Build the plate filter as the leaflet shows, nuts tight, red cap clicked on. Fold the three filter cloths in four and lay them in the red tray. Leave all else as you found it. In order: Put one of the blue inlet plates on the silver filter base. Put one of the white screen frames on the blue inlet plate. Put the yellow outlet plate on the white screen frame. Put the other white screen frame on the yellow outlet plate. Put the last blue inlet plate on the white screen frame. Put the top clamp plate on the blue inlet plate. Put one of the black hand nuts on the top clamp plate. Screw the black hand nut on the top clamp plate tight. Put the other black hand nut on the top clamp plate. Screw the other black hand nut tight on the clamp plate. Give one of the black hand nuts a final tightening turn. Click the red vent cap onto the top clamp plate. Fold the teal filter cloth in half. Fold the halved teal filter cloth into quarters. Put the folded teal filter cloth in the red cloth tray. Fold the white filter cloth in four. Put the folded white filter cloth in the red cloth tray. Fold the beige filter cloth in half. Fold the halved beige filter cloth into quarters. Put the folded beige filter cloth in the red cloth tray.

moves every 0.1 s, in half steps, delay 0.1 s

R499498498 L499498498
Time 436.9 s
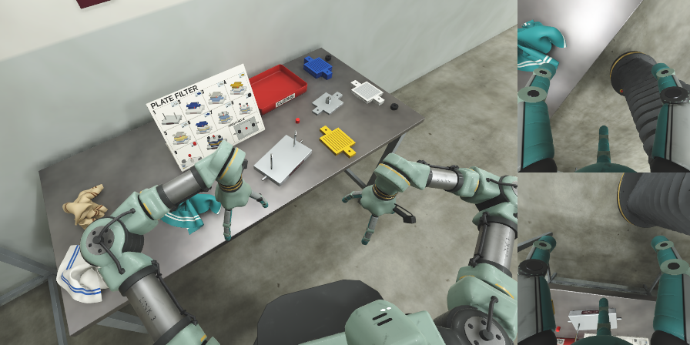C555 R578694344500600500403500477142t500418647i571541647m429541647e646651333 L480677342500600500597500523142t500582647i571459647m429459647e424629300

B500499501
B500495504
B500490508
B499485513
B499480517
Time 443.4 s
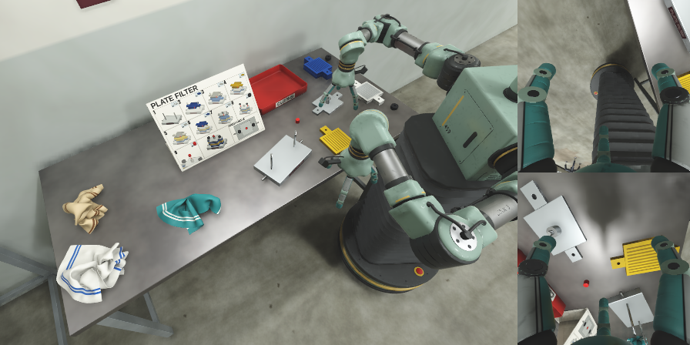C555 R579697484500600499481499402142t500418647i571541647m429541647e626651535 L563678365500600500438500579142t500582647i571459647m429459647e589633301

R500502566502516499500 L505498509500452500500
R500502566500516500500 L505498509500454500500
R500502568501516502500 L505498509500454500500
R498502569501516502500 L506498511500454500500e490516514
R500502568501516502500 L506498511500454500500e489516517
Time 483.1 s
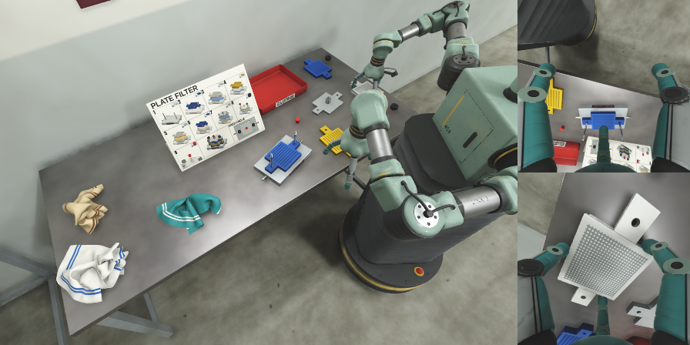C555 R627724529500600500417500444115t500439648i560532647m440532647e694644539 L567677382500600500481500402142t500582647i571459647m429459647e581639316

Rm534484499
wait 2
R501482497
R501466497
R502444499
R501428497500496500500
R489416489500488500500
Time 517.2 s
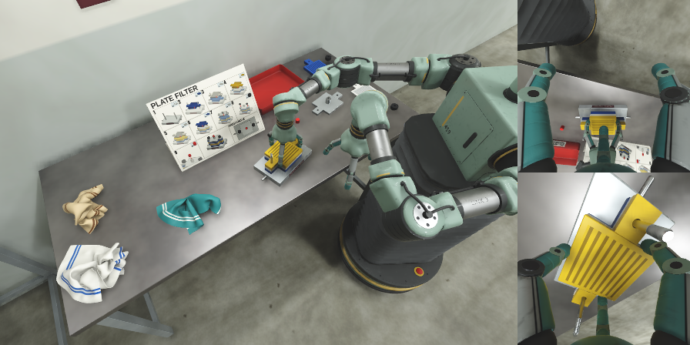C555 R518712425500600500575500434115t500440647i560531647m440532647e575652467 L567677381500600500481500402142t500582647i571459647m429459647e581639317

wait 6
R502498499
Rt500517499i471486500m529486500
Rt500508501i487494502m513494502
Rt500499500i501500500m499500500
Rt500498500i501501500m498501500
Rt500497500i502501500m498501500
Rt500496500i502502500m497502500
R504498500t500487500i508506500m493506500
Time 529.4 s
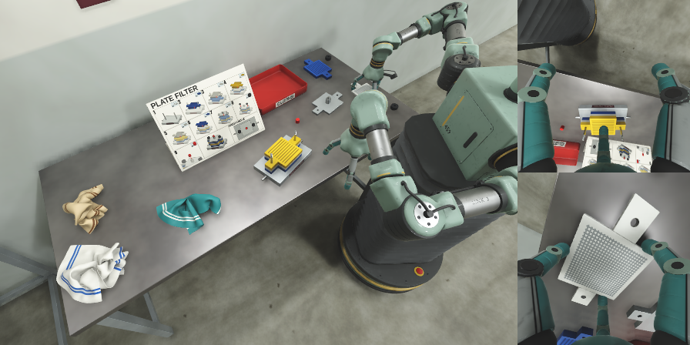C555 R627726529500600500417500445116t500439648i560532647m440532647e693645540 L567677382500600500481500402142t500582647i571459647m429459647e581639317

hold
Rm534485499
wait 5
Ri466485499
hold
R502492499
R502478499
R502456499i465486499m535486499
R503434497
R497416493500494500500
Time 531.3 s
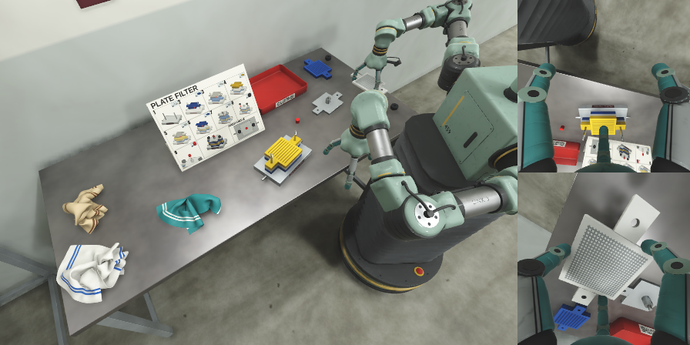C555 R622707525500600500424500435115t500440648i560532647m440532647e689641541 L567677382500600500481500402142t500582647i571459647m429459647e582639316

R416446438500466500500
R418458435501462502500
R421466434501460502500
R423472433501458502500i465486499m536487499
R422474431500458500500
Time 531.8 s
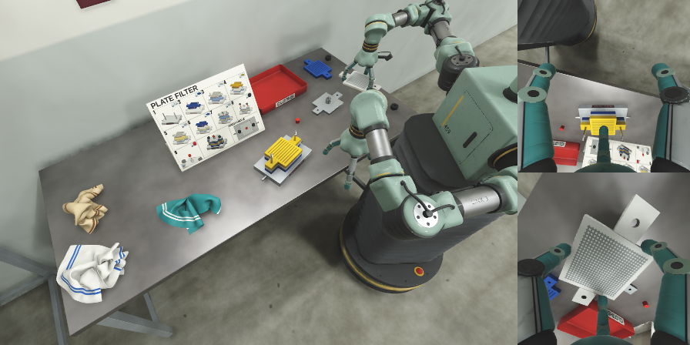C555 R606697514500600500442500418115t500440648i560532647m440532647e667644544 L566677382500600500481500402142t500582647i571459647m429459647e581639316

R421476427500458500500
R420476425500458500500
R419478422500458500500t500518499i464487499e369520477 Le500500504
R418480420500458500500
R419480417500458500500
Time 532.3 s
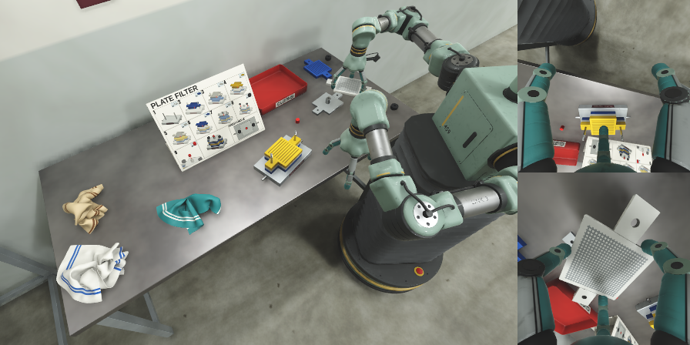C555 R590694500500600500468500405115t500440648i560532647m440533647e642649541 L566677382500600500481500402142t500582647i571459647m429459647e581639316

R419480417501458502500
R421482415499458503500
R421484415501458502500
R421486415500458500500
R420488413500458500500
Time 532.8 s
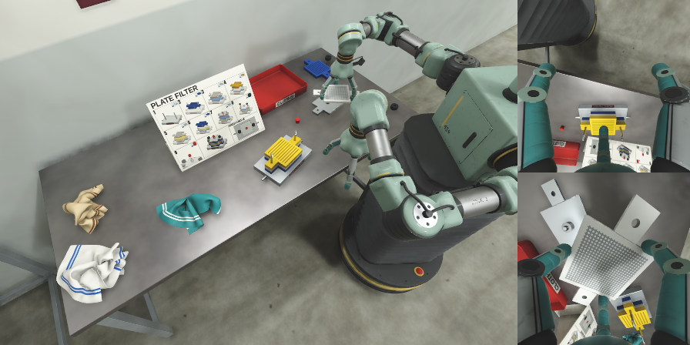C555 R573691484500600500496500400115t500440647i560533647m440533647e619649532 L566677382500600500481500402142t500582647i571459647m429459647e582639316

R418488414500458500500
R420490413501458502500
R421490415501458502500
R423494416501458502500t500516500i463488499m536487499
R423494416499460503500
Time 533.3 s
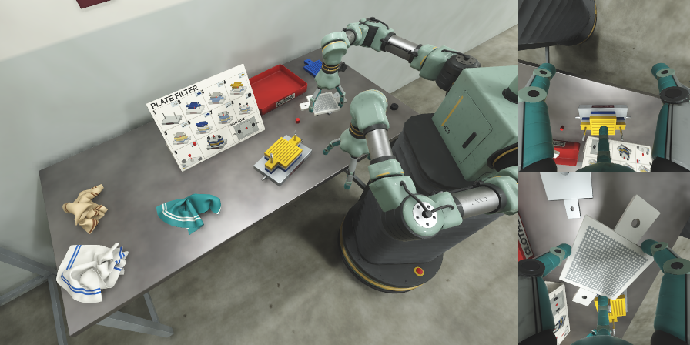C555 R557689467500600500524500403115t500440647i560533647m440533647e601646517 L566677382500600500481500402142t500582647i571459647m429459647e581639317

R423496416499462503500
R422496414499464503500
R424496413501464502500
R424496411500466500500
R425496411500466500500
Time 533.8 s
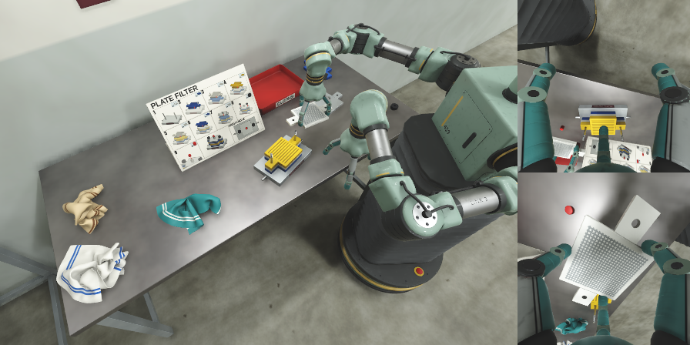C555 R542689451500600499548500412115t500440648i560533647m440533647e587643500 L566677382500600500481500402142t500582647i571459647m429459647e581639317

R424496413501468502500
R427494414501466502500
R428496416501466502500i464488499m537488499
R434498422501468502500
R443504434499474503500
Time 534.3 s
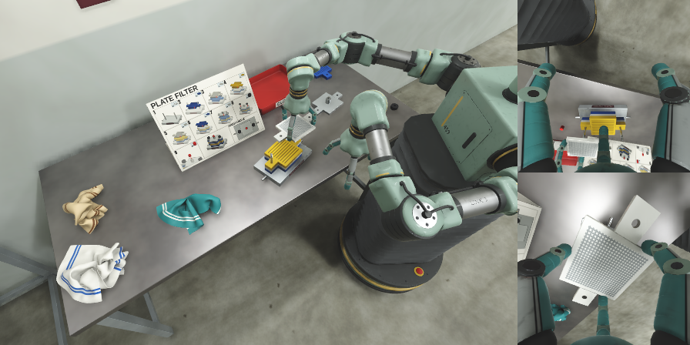C555 R527689434501600500567499425115t500441648i560533647m440533647e578640479 L566677382500600500481500402142t500582647i571459647m429459647e581639317

R454510447499480503500
R468518461501486502500
R479518474
R491510486501496502500
hold
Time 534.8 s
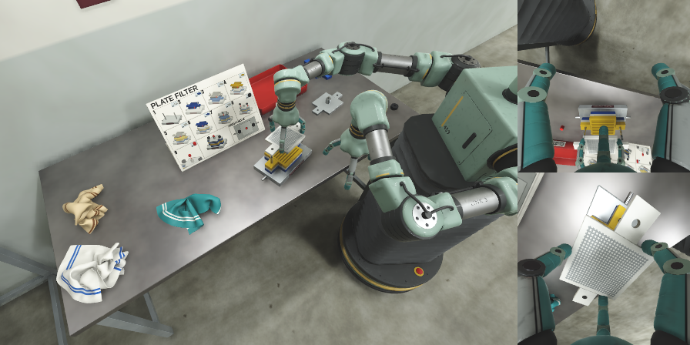C555 R518692426500600500575500434115t500441648i560533647m440533647e575640467 L566677381500600500481500402142t500582647i571459647m429459647e581639317

R502498499t500514500m537488499
hold
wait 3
R507496502
Ri463489499m537489499
hold
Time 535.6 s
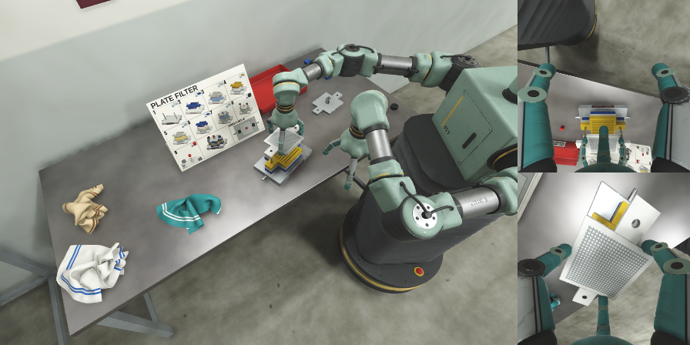C555 R518693425500600500575500434115t500441648i560533647m440533647e575641467 L566677381500600500481500402142t500582647i571459647m429459647e581639317

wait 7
Rt500517499i467482499m533482499
R502500499
R502502499502500499500
R502504499
R503506501
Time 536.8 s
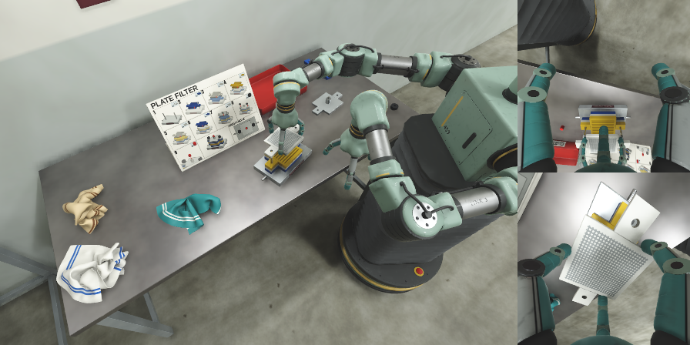C555 R518693425500600500575500434115t500440648i560532647m440532647e575641466 L566677381500600500481500402142t500582647i571459647m429459647e581639317

R504506500
R504508500
R504508500
R503510501
R503512501
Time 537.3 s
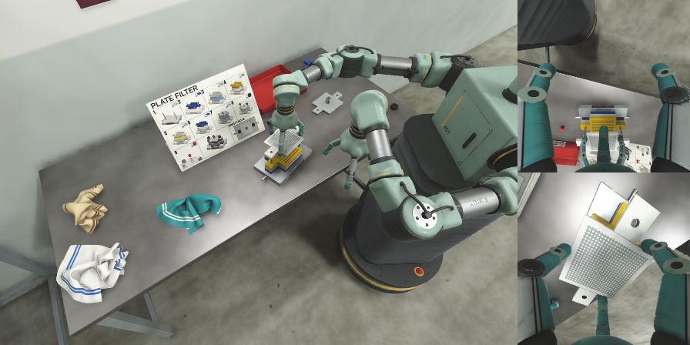C555 R518695425500600501575500434115t500440648i560531647m440532647e575642466 L566677381500600500481500402142t500582647i571459647m429459647e581639317

R502512499
R502514499
R504512500
R504514500
R504512500
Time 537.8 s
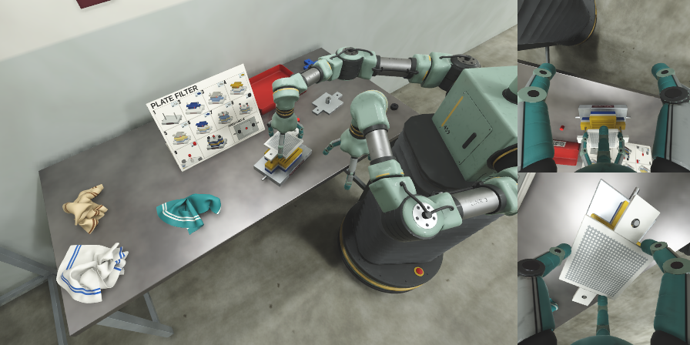C555 R518698425500600501575500434115t500440648i560531647m440532647e575644467 L566677381500600500481500402142t500582647i571459647m429459647e581639317

R503514501
R503512501
R503512501
R504514500
R503518501
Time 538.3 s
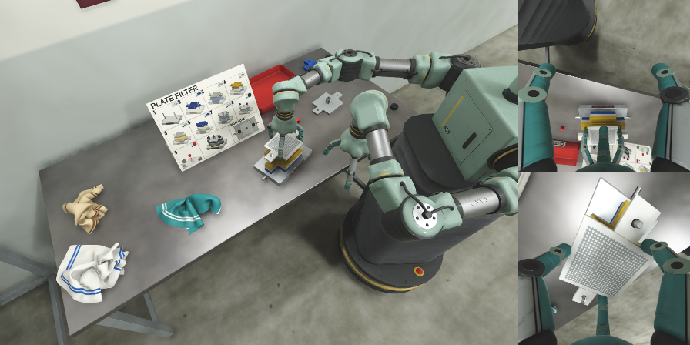C555 R518700425500600501575500434115t500440648i560531647m440532647e575645466 L567677381500600500481500402142t500582647i571459647m429459647e581639317

R503520501
R503514501
R504512500
R504512500
R504512499
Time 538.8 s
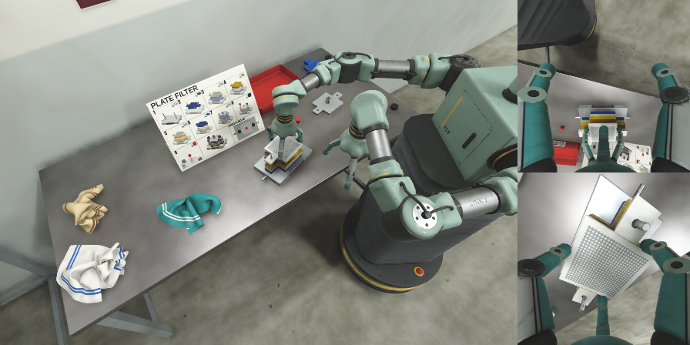C555 R518705425500600501575500434114t500440648i560530647m440532647e575648467 L566677381500600500481500402142t500582647i571459647m429459647e581639317

R502512499
R502512499502500499500
R503512501
R504512500
R504510500
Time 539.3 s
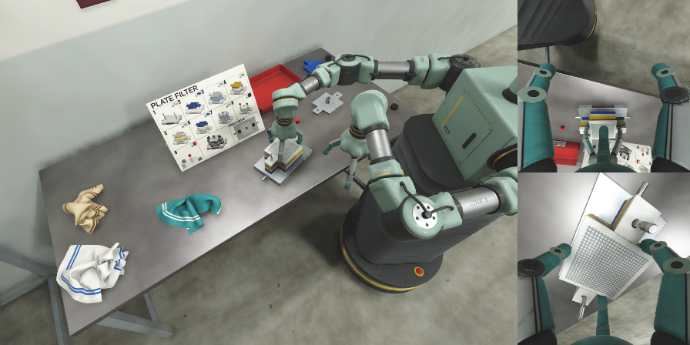C555 R518708425501600501575500434114t500440648i560530647m440532647e575650466 L566677381500600500481500402142t500582647i571459647m429459647e581639317

hold
R504504500
R504502500500500500500
hold
hold
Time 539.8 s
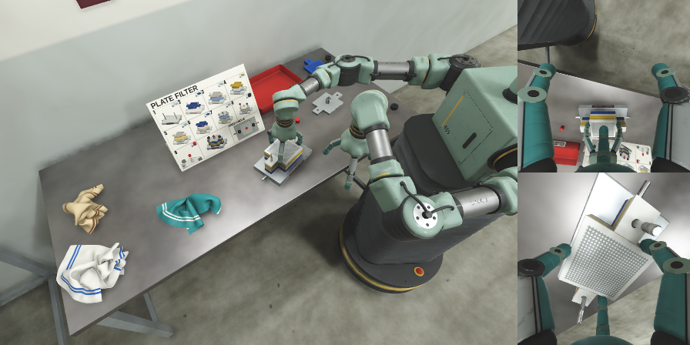C555 R518709425500600501575501434114t500440648i560530647m440532647e575651467 L567677381500600500481500402142t500582647i571459647m429459647e581639317

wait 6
Rt500515500i472487501m528486501
Rt500506500i488495501m512494501
Rt500499500i501500500m499500500
Rt500498500i502501500m498501500
Rt500497500i503501500m498501500
Rt500496500i503502500m498502500
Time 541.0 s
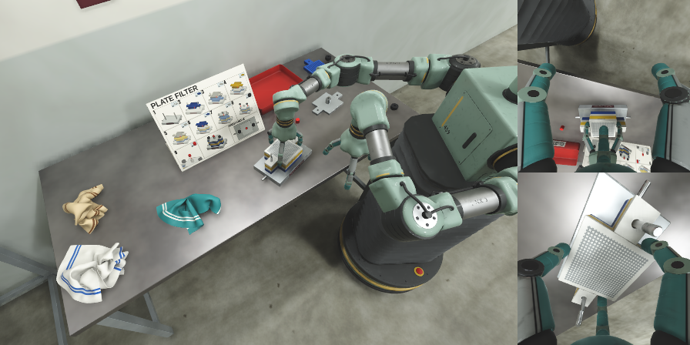C555 R518709425500600501575501434119t500438647i562531647m437532647e575651467 L566677381500600500481500402142t500582647i571459647m429459647e581639317

Rt500487500i508506500m493506500
Rt500487500i505506500m493507500
Rt500489499i503505500m497504500
R503498501t500495499i500503500
Rm502500500
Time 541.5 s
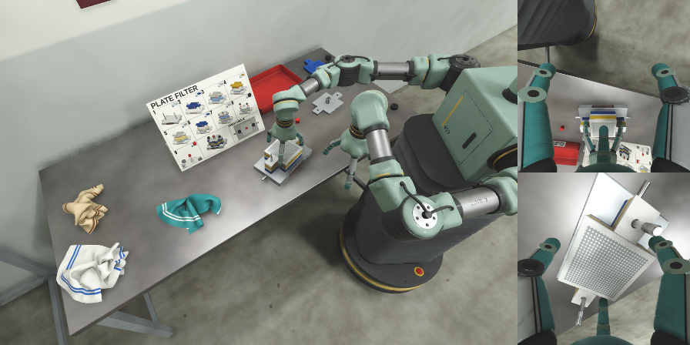C555 R518709425500600501575501434141t500423647i569538647m431539647e575651467 L567677381500600500481500402142t500582647i571459647m429459647e581639317

hold
R504496499t500499500m500501500
R504480499
R504456499
R504436500
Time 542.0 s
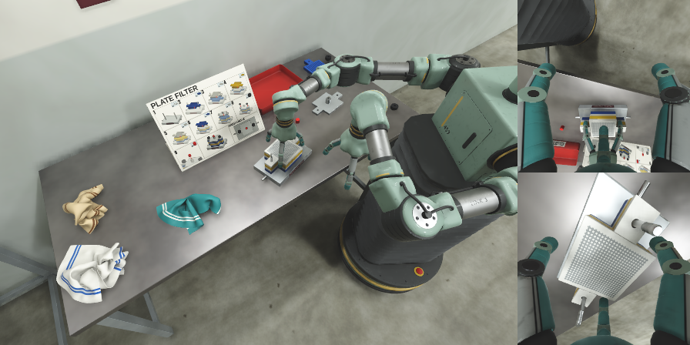C555 R518707425500600501575501434142t500421647i569539647m431540647e575649466 L566677381500600500481500402142t500582647i571459647m429459647e581639317

R504426500
R503424501
R503426501
R503442501
R504462500
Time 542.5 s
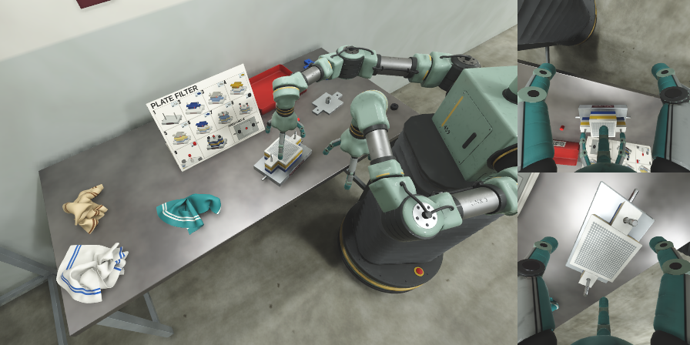C555 R518695425500600501575501434142t500421647i569539647m432540647e575642466 L567677381500600500481500402142t500582647i571459647m429459647e581639317

hold
hold
hold
R512496510500504500500
R524494523500508500500
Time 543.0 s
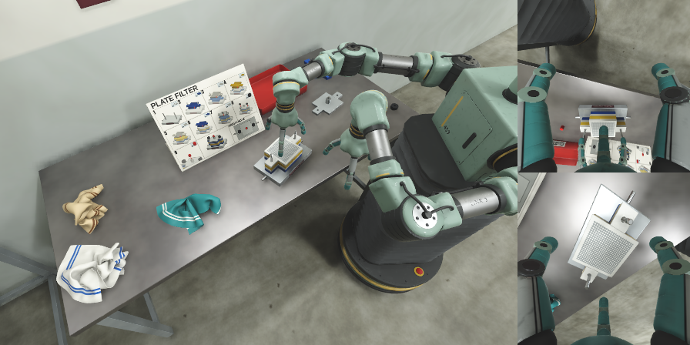C555 R518692425500600501575501434142t500421647i569539647m431540647e575639466 L566677381500600500481500402142t500582647i571459647m429459647e581639317

R539490545500516500500
R551488562500522500500
R562486579500526500500
R569486587498530501500
R572488594498532501500
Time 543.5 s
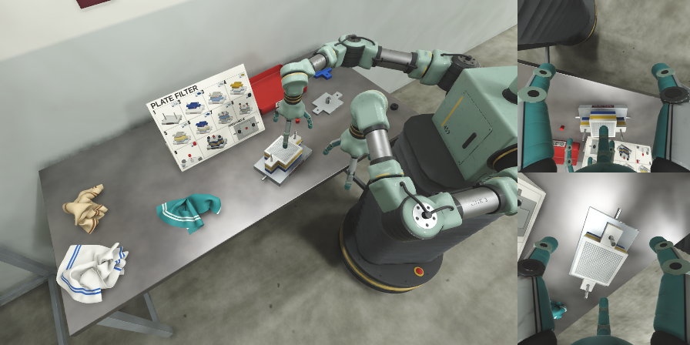C555 R526690435500600501567501426142t500421647i569539647m431540647e578639478 L567677381500600500481500402142t500582647i571459647m429459647e581639317

R573488596499534498500
R571490597499534498500
R569490598499534498500
R565492597500534500500
R563494598500534500500
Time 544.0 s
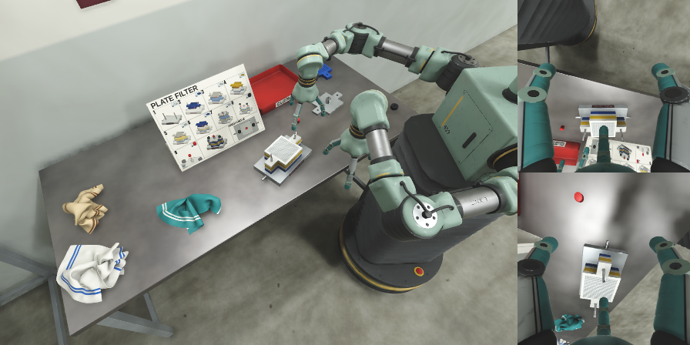C555 R540688456500600500546500411142t500421647i569539647m432540647e590641504 L567677382500600500481500402142t500582647i571459647m429459647e581639317

R561494599500534500500
R559494599499534498500
R555494601499534498500
R554496602499534498500
R551496600500532500500
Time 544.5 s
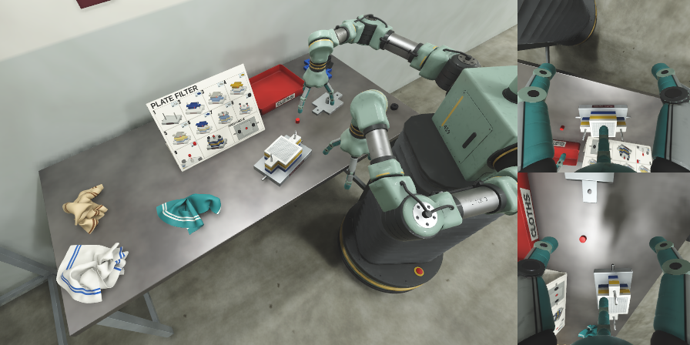C555 R550688474500600500527500404142t500421647i569539647m432540647e601642517 L567677382500600500481500402142t500582647i571459647m429459647e581639317

R547496602500532500500
R545496601500534500500
R543498601500536500500
R542498604502538499500
R541500607502538499500
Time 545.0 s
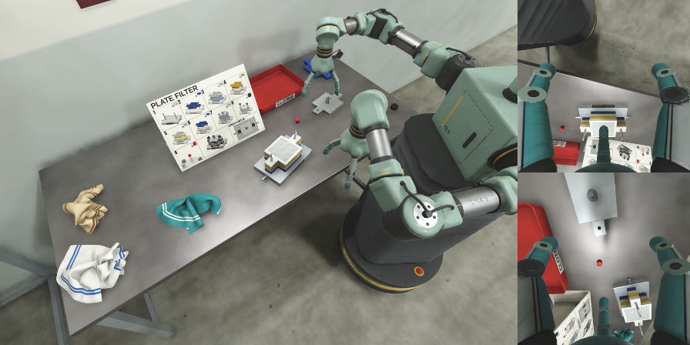C555 R558688494500600499504499400142t500421647i569539647m432540647e616643530 L567677382500600500481500402142t500582647i571459647m429459647e581639317

R537502610502538499500
R536504611500538500500
R534508613500538500500
R533510616500538500500
R531512616500538500500
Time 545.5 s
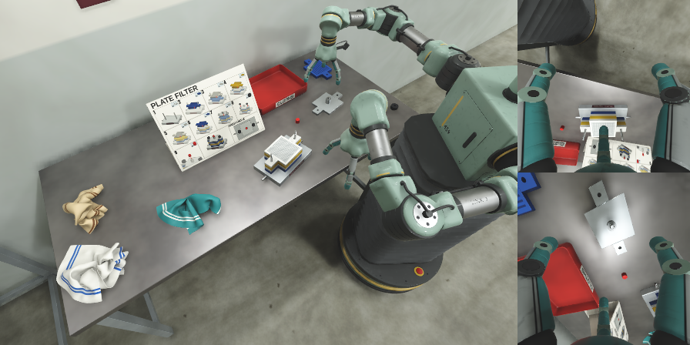C555 R566689518500600499476499403142t500421647i569539647m432540647e632645538 L567677382500600500481500402142t500582647i571459647m429459647e582639316

R530512617502538499500
R529514615502538499500
R527516616502540499500
R524518615502540499500
R521520612501540502500
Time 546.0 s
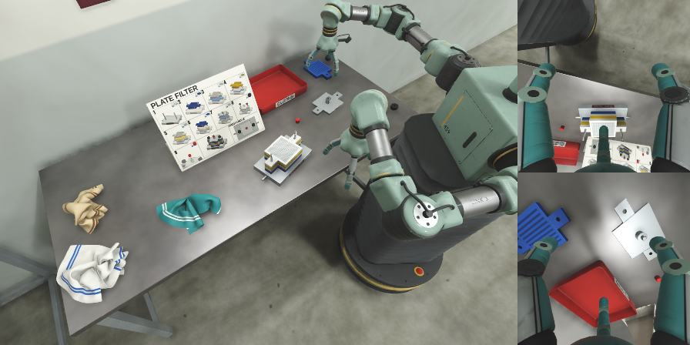C555 R571693541501600499451500413142t500421647i569539647m432540647e640646541 L567677382500600500481500402142t500582647i571459647m429459647e582639316

R518522609501538502500
R515524606501538502500
R511524603502538499500
R509528602502536499500
R505538603502534499500
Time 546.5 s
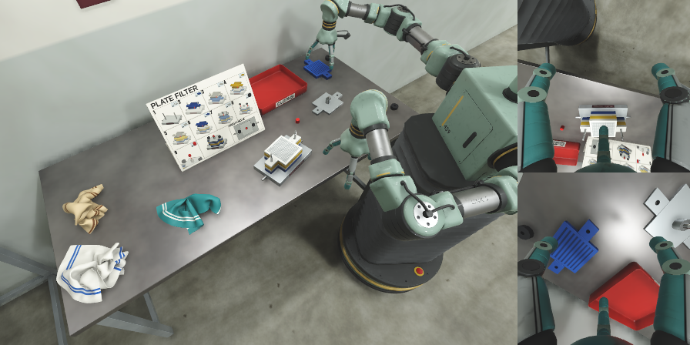C555 R573698561500600499432499426142t500421647i569539647m432540647e641647541 L567677382500600500481500402142t500582647i571459647m429459647e582639316

R501550604503530501500
R498564597503526501500
R499574582503524501500
R501576553503518501500
R502572527503512501500
